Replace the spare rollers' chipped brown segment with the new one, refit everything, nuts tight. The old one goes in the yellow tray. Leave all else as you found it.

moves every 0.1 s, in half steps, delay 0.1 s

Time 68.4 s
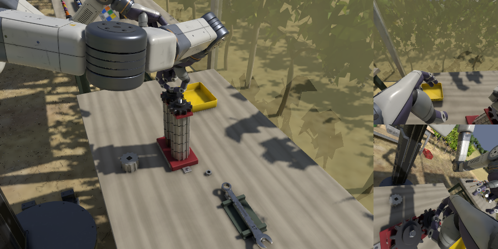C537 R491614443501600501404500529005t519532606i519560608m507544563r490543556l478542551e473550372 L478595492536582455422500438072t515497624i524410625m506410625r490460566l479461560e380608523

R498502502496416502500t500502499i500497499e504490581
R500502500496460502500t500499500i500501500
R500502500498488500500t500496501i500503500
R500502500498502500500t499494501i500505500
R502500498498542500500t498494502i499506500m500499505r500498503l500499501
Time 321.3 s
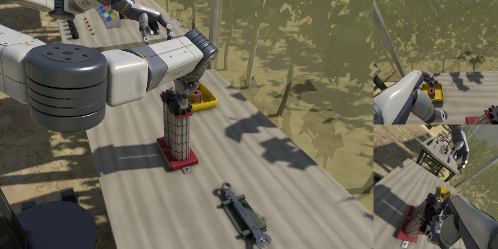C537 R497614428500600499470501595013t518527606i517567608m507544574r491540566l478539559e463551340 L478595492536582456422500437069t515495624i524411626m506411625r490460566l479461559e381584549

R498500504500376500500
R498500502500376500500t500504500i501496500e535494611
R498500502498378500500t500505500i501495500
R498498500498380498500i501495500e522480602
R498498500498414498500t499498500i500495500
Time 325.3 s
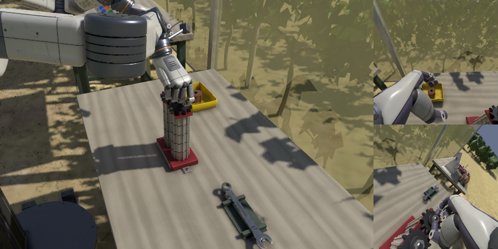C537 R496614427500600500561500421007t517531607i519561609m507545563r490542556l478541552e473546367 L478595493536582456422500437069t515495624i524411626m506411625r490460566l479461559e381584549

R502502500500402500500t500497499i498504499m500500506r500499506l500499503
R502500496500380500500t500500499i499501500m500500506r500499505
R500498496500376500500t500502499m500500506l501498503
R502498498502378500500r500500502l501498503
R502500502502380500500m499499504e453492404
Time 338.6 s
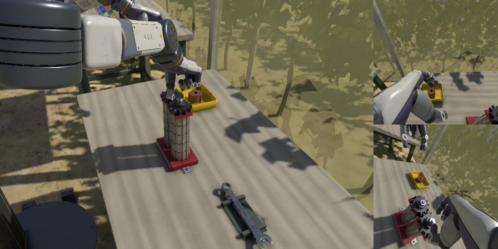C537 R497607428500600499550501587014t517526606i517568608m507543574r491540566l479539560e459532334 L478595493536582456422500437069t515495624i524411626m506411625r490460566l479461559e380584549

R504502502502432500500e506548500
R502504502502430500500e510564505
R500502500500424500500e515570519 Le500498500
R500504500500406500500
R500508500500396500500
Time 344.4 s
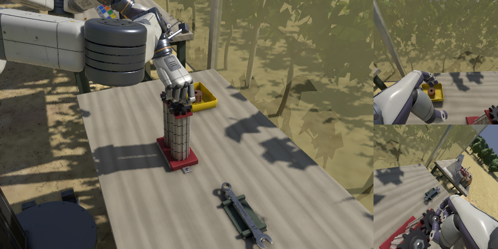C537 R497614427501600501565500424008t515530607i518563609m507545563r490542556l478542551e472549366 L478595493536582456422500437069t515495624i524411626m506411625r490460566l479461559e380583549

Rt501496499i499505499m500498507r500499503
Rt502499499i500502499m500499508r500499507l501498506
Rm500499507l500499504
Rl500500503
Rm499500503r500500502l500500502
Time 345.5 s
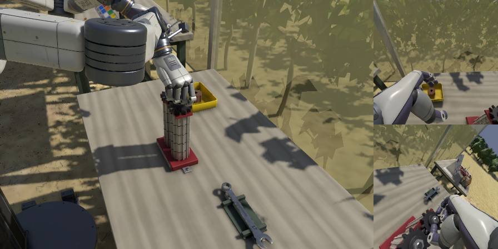C537 R497613427500600500565500424014t517526606i517568608m506543574r490540566l479540559e472549366 L478595493536582456422500437069t515495624i524411626m506411625r490460566l479461559e380583549

R500456500e502444504
R498464500500500500500e500454502
R500478500e500474502
Re500494502
hold
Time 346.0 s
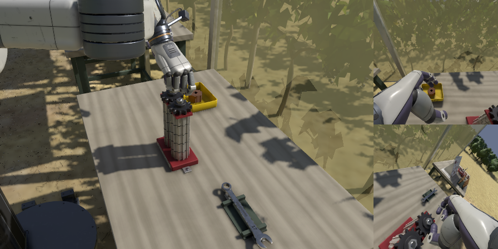C537 R496605427500600500564500423014t517526606i517568608m506543574r490540566l479539560e473539367 L478595493536582456422500437069t515495624i524411626m506411625r490460566l479461559e380583549

hold
hold
Rt500498503i500502504m500500502
Rt501490512i498512513m499502516
Rt500477518i501527517m499519539
Rt500471514i503529512m500552547
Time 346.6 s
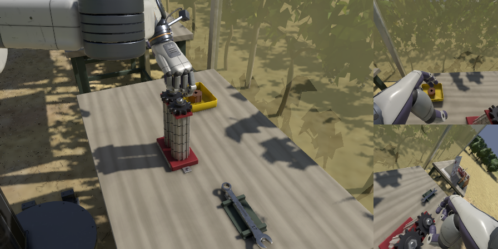C537 R496605427500600500564500423024t518521614i516576617m505543584r490540566l479539560e473539367 L478595493536582456422500437069t515495624i524411626m506411625r490460566l479461559e380583549

Rt499473505i507523503m501555534
Rt498484500m501544512
Rt498492499i504505499m501521500
Rt498496499
hold
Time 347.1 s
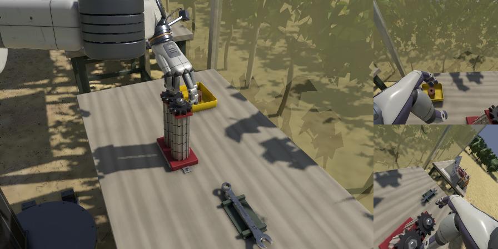C537 R496605427500600500564500423096t515489623i523605624m506604625r490540566l479539560e473539367 L478595493536582456422500437069t515495624i524411626m506411625r490460566l479461559e380583549

hold
R501500466500474500500t500514501i500486501m500489500
R506502428500446500500t500517501i500485501m500487500
R515508389502422500500t500515501i500487500m500488500e443488339
R524518376502412500500t500512500i500489500m500488500e416494321
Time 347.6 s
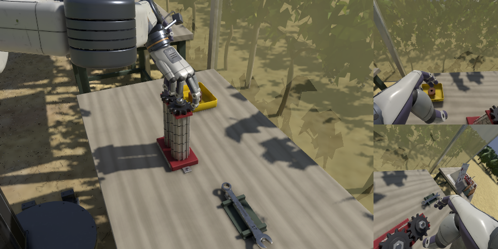C537 R497606419500600499580500440076t515502624i524592625m506595625r490540566l479539560e471538357 L478595493536582455422500437069t515495624i524411626m506411625r490460566l479461559e380583549

R540536381500416500500t500514500i500488500m500488500
R556556396500428498500t500513500i500488500m500488500
R573574416500444498500t500511500i500488500m500488500
R584586426500454500500t500509500i500489500m500488500
R589588435500462500500t500503500i500495500m500490500
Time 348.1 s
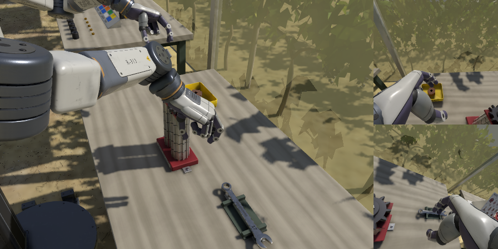C537 R510618393500600500600500498042t515519624i524575625m506578625r490540566l479539560e451541323 L478595493536582456422500437069t515495624i524411626m506411625r490460566l479461559e380583549

R591590437502464498500t500502500i500496500m500495500
R589590439502466498500t500499500i500499500m501500500e522514524
R587588441500466500500t500505499i500496499m500499499r500500499l500500499e531520537
R574574452500472498500t500503500i500499500m500499500r500500501l501500500e531526539
R559562463500478498500t500505499i500498499m499497499r499500500e529532538
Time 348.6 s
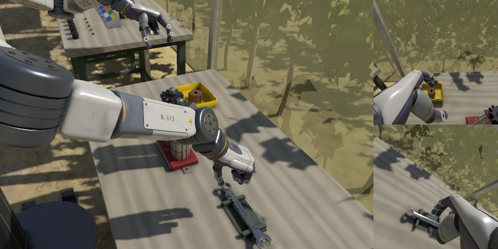C537 R531640377499600499596501529031t515524624i524568625m507571625r490540565l479539559e454546326 L478595492536582456422500437069t515495624i524411626m506411625r490460566l479461559e380583549

R549550470500482498500t500499500i500501500m500501500r500500501l500500501e520538532
R538550477500486498500t500499500m500500501e518544531
R523560484500492498500m500500501
R511554493
R502532498
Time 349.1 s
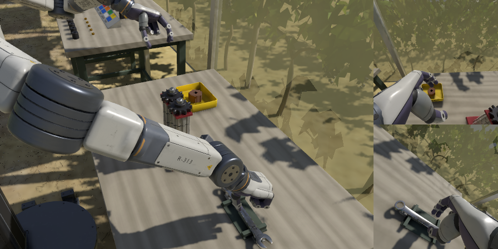C537 R541654371500600500592500540029t515524624i524569625m506570625r490540566l478539560e459556334 L478595493536582456422500437069t515495624i524411626m506411625r490460566l479461559e380583549

hold
hold
hold
hold
R502502500
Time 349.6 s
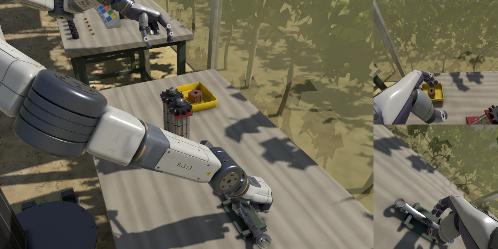C537 R541656371500600500592500540029t515524624i524569625m506569625r490540566l478539560e459558336 L478595493536582456422500437069t515495624i524411626m506411625r490460566l479461559e380583549

R502506500
R500510500
R500512500
R500514500
R500514500
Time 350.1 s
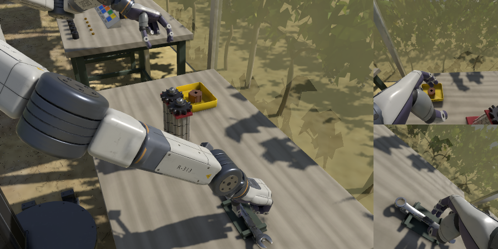C537 R541658371500600500592500540029t515524624i524569625m506569625r490540566l478539560e459560336 L478595493536582456422500437069t515495624i524411626m506411625r490460566l479461559e380583549

R500512500
R500512500
R500512500
R500512500
R500512500
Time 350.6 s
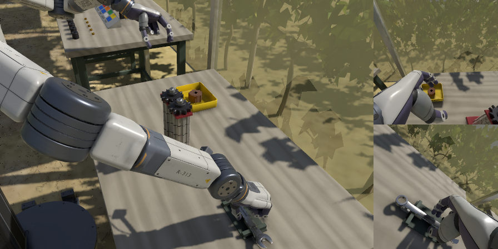C537 R541661371500600500592500540029t515524624i524569625m506569625r490540566l478539560e459563338 L478595493536582456422500437069t515495624i524411626m506411625r490460566l479461559e380583549

R500510500
R502508500
R502506500
R500508500
R500508500
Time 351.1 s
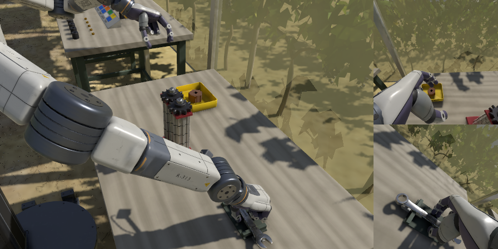C537 R541663371500600500592500540029t515524624i524569625m506569625r490540566l478539560e459565338 L478595493536582456422500437069t515495624i524411626m506411625r490460566l479461559e380583549

R500500500
hold
hold
hold
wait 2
R500494500
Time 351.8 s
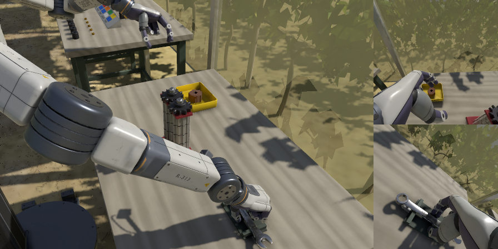C537 R541664371500600500592500540030t515524624i524569625m506569625r490540566l478539560e459565338 L478595493536582456422500437069t515495624i524411626m506411625r490460566l479461559e380583549

R500490500
hold
hold
hold
R498500500t500504500i500497500m500495500
hold
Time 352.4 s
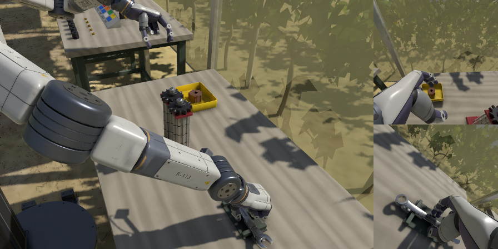C537 R541662371500600500592500540029t515524624i524569625m506569625r490540566l478539560e459564338 L478595493536582456422500437069t515495624i524411626m506411625r490460566l479461559e380583549

R498500500502500500500t500504500i500497500m500495500
Rt500504500i500497500m500495500
Ri500497500m500495500
Rt500503501i500497501m500495500
Rt500504500i500497500
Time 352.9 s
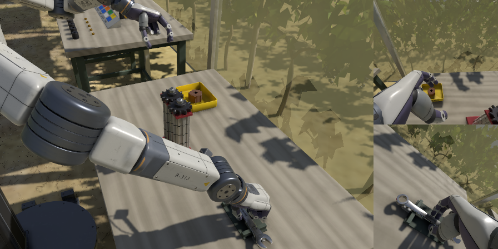C537 R541662371500600501592500540018t515530624i524564625m506562626r490540566l478539560e459564337 L478595493536582456422500437069t515495624i524411626m506411625r490460566l479461559e380583549

R500500500t500499500i500496500m500500499
Ri500494500
hold
Rt500506499i500500499m500498500
Rt501512497i499499499m500496499r500500498l501500498
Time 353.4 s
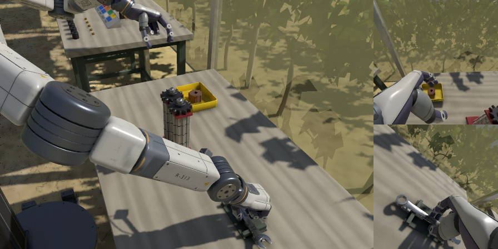C537 R541662371500600501592500540016t515528625i524559626m506561625r490540566l478539560e459564337 L478595493536582456422500437069t515495624i524411626m506411625r490460566l479461559e380583549

Rt501518495i499497498m500493498r500500497l501500497
Ri499494498m500493497
Rt501514496i499493498m500492497r500500497l501500497
Rr500500497
Rl501500497
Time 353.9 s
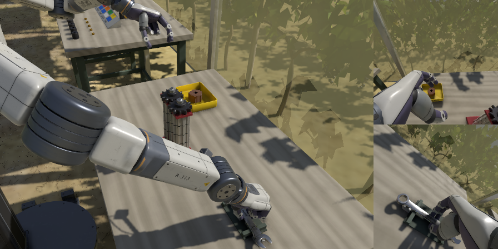C537 R541662371500600501592500540013t516532624i524560625m507560625r490540563l479539556e459564337 L478595493536582456422500437069t515495624i524411626m506411625r490460566l479461559e380583549

Rr500500497
hold
Rr500500497l500500498
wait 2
R500480500r499501498l500501499
R500462500
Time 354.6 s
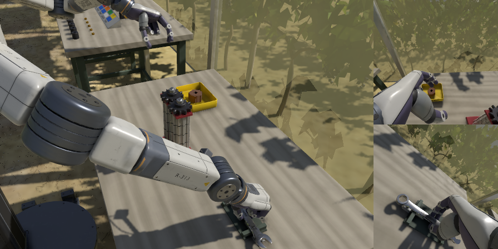C537 R541662371500600501592500540013t515532624i524560625m507560625r491540558l479539553e459564337 L478595493536582456422500437069t515495624i524411626m506411625r490460566l479461559e380583549

R498446502500498500500
R492444505500494500500
R481442513500484500500m499492496r500502499l500501499
R468444522500476500500
R460446529500468500500
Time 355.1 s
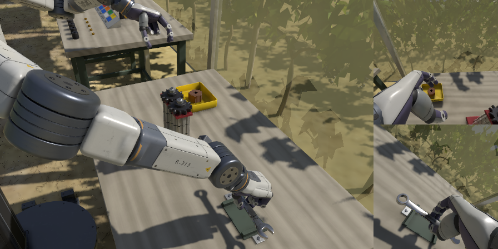C537 R539649373500600500589500546013t515532624i524560625m507560625r490542556l479541551e456555330 L478595493536582456422500437069t515495624i524411626m506411625r490460566l479461559e380583549

R455448531500464500500
R451450532500462502500
R451452532500464502500
R451452534502464502500e480480476
R451452532502462500500
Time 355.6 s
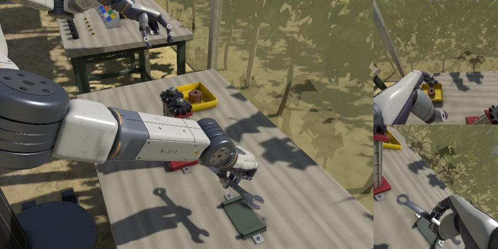C537 R528638380500600500573500568013t516532624i524560625m506559625r490542556l478541551e451552323 L478595493536582456422500437069t515495624i524411626m506411625r490460566l479461559e380583549

R451450532502462500500
R451450532500464502500
R453452534500464502500
R453452532500464500500
R451452532500462500500
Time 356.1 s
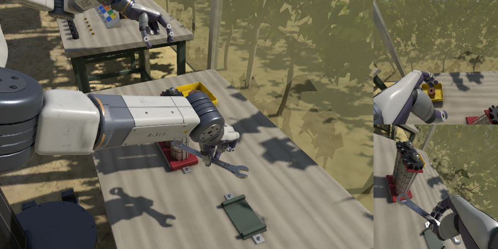C537 R516626388500600500548500588013t516532624i524560625m506559625r490542556l478541551e447548319 L478595493536582456422500437069t515495624i524411626m506411625r490460566l479461559e380584549

R451452532500462502500
R453452532502464502500
R453452532502464502500
R453452532500464502500
R451452532500462500500
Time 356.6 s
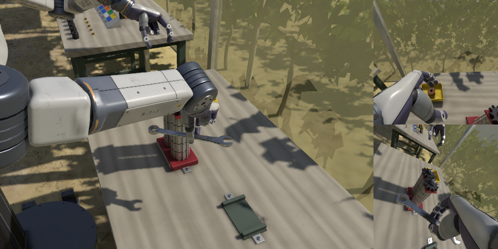C537 R503613397499600500515500599013t516532624i524560625m506559625r490542556l478541551e446546318 L478595493536582456422500437069t515495624i524411626m506411625r490460566l479461559e380584549

R451452534500462500500e508484505
R449454534500462500500
R449460536500462502500
R445468536500460502500
R443476540500460502500
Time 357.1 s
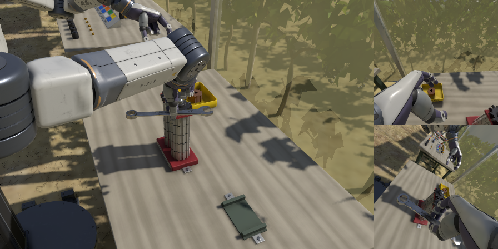C537 R492603404500600500485500599013t516532624i524560625m506559625r490542556l478541551e447544319 L478595493536582456422500437069t515495624i524411626m506411625r490460566l479461559e380583549

R441484541500460502500
R439496541500460502500
R439504541502460500500
R439512541502462500500
R443518538500466500500e526502530
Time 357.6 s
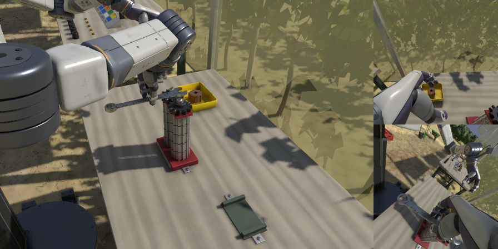C537 R477600414499600500452500588013t516532624i524560625m506559625r490542556l478541551e452544324 L478595493536582456422500437069t515495624i524411626m506411625r490460566l479461559e380583549

R460528527500476502500
R479530514500486500500
R494522504
hold
R500502500
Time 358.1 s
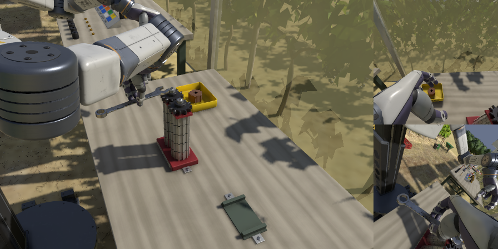C537 R468606420499600499437500577013t516532624i524560625m506559625r490542556l478541551e456545329 L478595493536582456422500437069t515495624i524411626m506411625r490460566l479461559e380583549

hold
hold
R505508510500498502500
R513516519500496504500
R514520521500496504500
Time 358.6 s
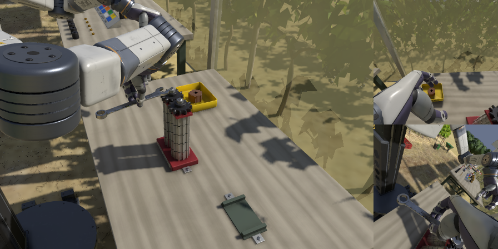C537 R468607420499600500436500577013t516532624i524560625m506559625r490542556l478541551e457546330 L478595493536582456422500437069t515495624i524411626m506411625r490460566l479461559e380583549

R515518519
R515512519
R514506521
R514500521
R514500521
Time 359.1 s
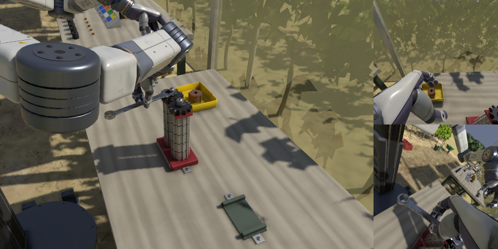C537 R472611425497600499435498576013t516532624i524560625m506559625r490542556l478541551e461548336 L478595493536582456422500437069t515495624i524411626m506411625r490460566l479461559e380583549

R509500517500506500500
R499502514500512500500
R489500515500524500500t500513496l500501500e495492490
R486500521502534500500e493490487
R486498527500540500500
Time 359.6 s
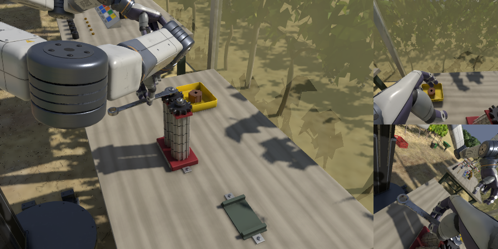C537 R473611430497600499442499581013t516531624i523560625m506559625r490542556l478541551e462548339 L478595492536582456422500437069t515495624i524411626m506411625r490460566l479461559e380583549

R486498529500542500500
R488498529500542500500
R490498529502542498500
R491500531502542500500
R495498532500540500500e507486511
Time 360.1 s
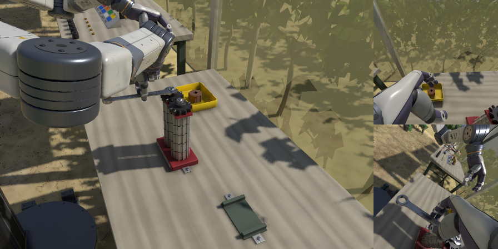C537 R470611437497600501477498597013t515531624i523559625m506559625r490542556l478542551e461546336 L478595492536582456422500437069t515495624i524411626m506411625r490460566l479461559e380583549

R497498532500540500500e509482513
R499498532500542500500
R501498532500542500500
R503500532500542500500
R507500533500542500500
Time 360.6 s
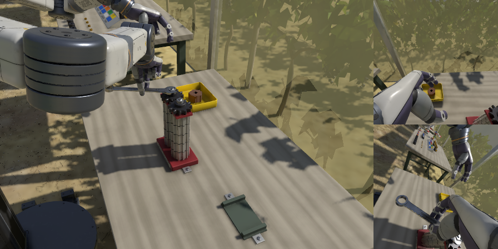C537 R469611444497600502508498600013t515530624i523559625m506558624r490542556l478542551e463543339 L478595493536582456422500437069t515495624i524411626m506411625r490460566l479461559e380584549

R509498533500542500500
R512498531500542500500
R514500531500542500500
R516500529500542500500t501515496i500496498m499495498r500501500
R518500529500542498500
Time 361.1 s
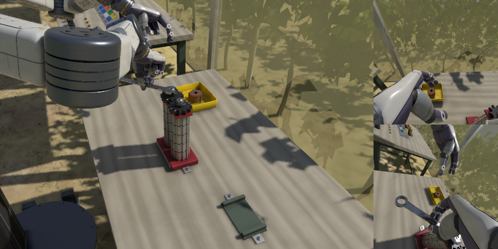C537 R471611451498600503543498591013t515530624i523558625m506558624r490542556l478542551e467546346 L478595492536582456422500437069t515495624i524411626m506411625r490460566l479461559e380584549

R522498528500544498500
R522500526500540500500e515508543
R517498517500528500500
hold
hold
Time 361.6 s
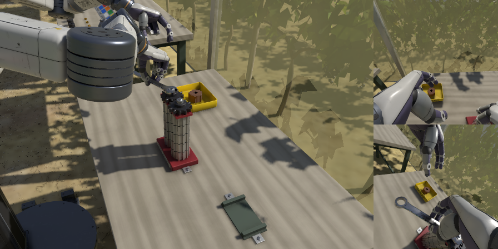C537 R475611457498600504569498572013t514529625i524557624m505558624r490543556l478542551e470549355 L478595492536582456422500437069t515495624i524411626m506411625r490460566l479461559e380583549

hold
R502500498496490498500t503516495i499498499
R500502494494482498500
Rt503517495
R500500498498494500500
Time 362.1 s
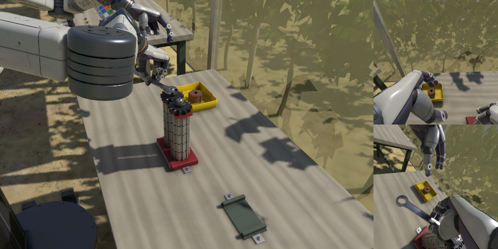C537 R475611456499600503565498576013t515530624i524559624m505558625r490543556l478542551e470548355 L478595493536582456422500437069t515495624i524411626m506411625r490460566l479461559e380583549

R498500500t501515496i499495499
R494500502
R481500509
R471496516
R471488516
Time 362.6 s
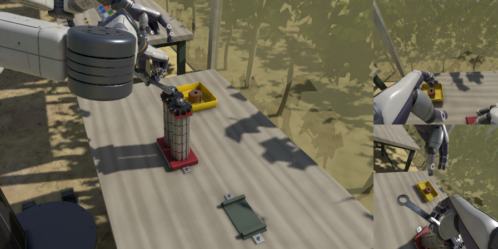C537 R474611456500600502564499577013t515531624i523560625m505559625r490543556l478542551e470548355 L478595492536582456422500437069t515495624i524411626m506411625r490460566l479461559e380583549

R479478510
R492468505
R496462500
R502460494500494500500
R507464487500486500500
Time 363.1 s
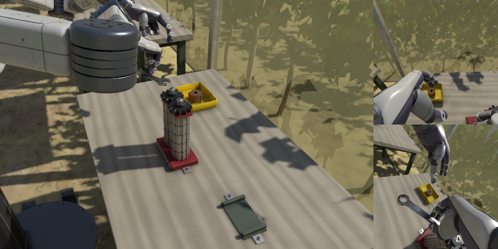C537 R469606459500600502564499577013t515531624i523560625m505559625r490543556l478542551e471546357 L478595493536582456422500437069t515495624i524411626m506411625r490460566l479461559e380583549

R514478475500472500500e487476457
R519492463500460502500e480480444
R526500456500452502500e477484442 Le500498500
R526500456500450500500
R525502458500450500500
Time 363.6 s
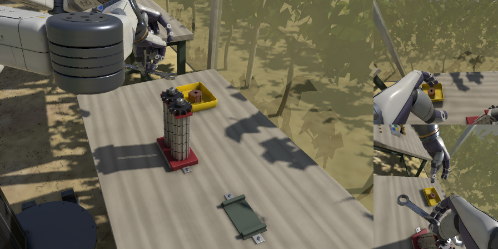C537 R473601451498600501538500593013t515531624i523560625m505559625r490543556l478542551e466541344 L478595492536582456422500437069t515495624i524411626m506411625r490460566l479461559e380583549

R525500460500452500500
R523500458502452500500
R524500456502452500500
R524500456500450500500
R523500458500450500500
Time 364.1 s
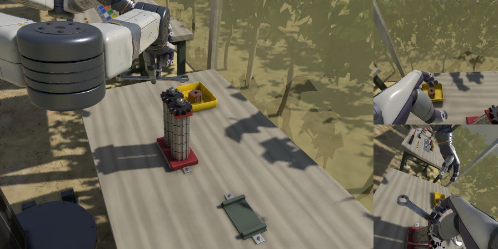C537 R479601441498600501502499600013t515531624i523560625m505559625r490543556l478542551e462542338 L478595493536582456422500437069t515495624i524411626m506411625r490460566l479461559e380583549

R523502460500450500500
R523502460500450500500
R523500460500450500500t500513496i499493498m500493497
R523500458500452500500e509502515
R523500458500452500500
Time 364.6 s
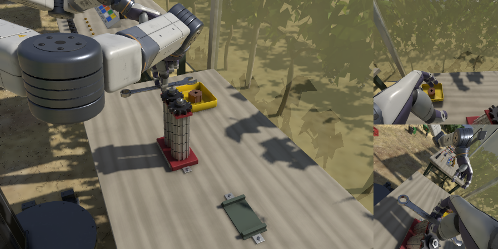C537 R485602431497600500460499592013t515531624i523560625m506559625r490543556l478542551e462546338 L478595493536582456422500437069t515495624i524411626m506411625r490460566l479461559e380583549

R523500458500452500500
R523502458498450500500
R525502460498450500500
R525500460498452500500
R523500458500452500500
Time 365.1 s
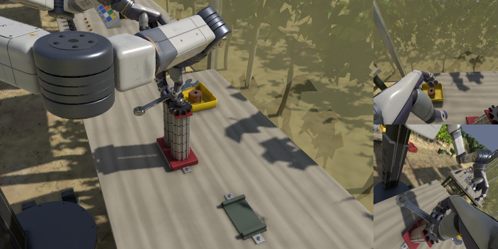C537 R491602420497600499426499568013t515531624i523560625m506559625r490543556l478542551e465547343 L478595493536582456422500437069t515495624i524411626m506411625r490460566l479461559e380583549

R523502458500452500500e512492525
R523502458498452500500
R523500458498452500500
R523500460498452500500
R523500460500452500500
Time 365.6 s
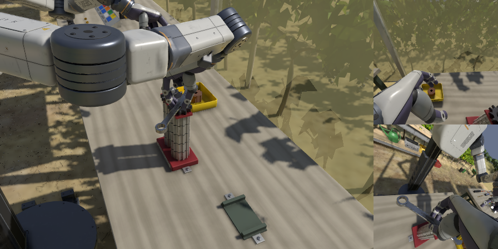C537 R497602410498600498405499532013t515531624i523560625m506559625r490543556l478542551e468546349 L478595493536582456422500437069t515495624i524411626m506411625r490460566l479461559e380584549

R523500458500452500500
R523502458498452500500e508488521
R523504460498454500500e507476519
R516514471498466500500e505484514
R509522483500480500500e503498508
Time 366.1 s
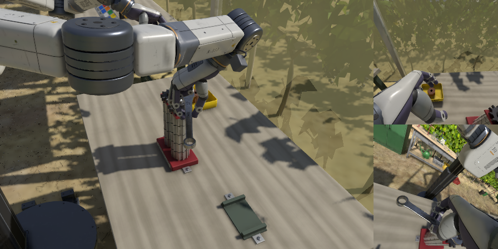C537 R503603399498600497400498491013t515531624i523560625m506559625r490543556l478542551e470544354 L478595492536582456422500437069t515495624i524411626m506411625r490460566l479461559e380583549

R505520492
hold
R500500502500500498500
hold
hold
